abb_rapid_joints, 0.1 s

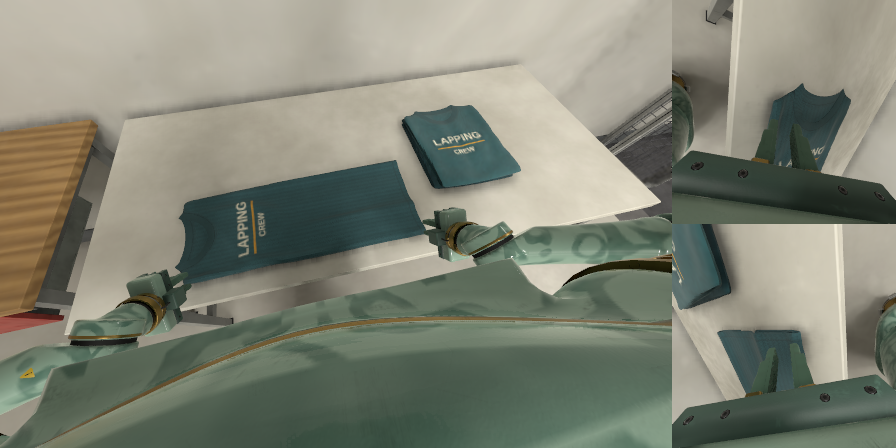R joints 18 78 -71 137 14 -69 18, 308 -311 56, 58 -1 -81, -81 0 -58, 18. L joints 8 78 -61 137 13 -68 15, 304 313 57, 59 0 -81, 81 -1 59, 18. Torso joints 376. Base. Camera 113 -14 592, 43 -10 -90, -22 -97 0
T_ROB_R: MoveAbsJ [17.7,77.5,-70.9,136.9,14.0,-69.2,17.9], vmax, fine, tool0;
T_ROB_R: g_MoveTo 18.4;
T_ROB_L: MoveAbsJ [7.8,77.6,-61.2,137.2,12.5,-67.7,15.5], vmax, fine, tool0;
T_ROB_L: g_MoveTo 18.4;
Set_torso [376.5];
Set_base [0.0,0.0,0.0];

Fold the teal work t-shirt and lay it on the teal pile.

T_ROB_R: MoveAbsJ [22.4,79.1,-69.0,138.9,28.4,-70.6,11.5], vmax, fine, tool0;
T_ROB_L: MoveAbsJ [12.8,79.1,-59.3,139.4,28.5,-70.5,8.9], vmax, fine, tool0;
Set_base [-0.1,0.0,0.0];
